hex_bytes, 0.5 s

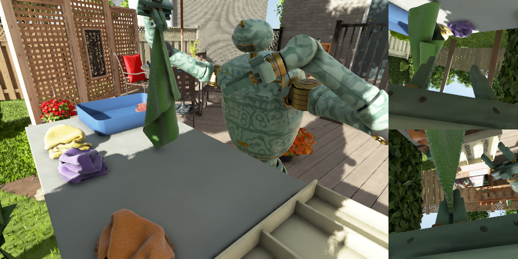R -97 -24 741, 34 57 -75, 87 12 48, 3. L 104 142 646, -87 48 13, -15 -1 -99, 60. Base. Camera 1232, 0 39 92, 100 -1 0

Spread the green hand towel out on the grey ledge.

800800800800800800FFF80080080080080080073F800800800
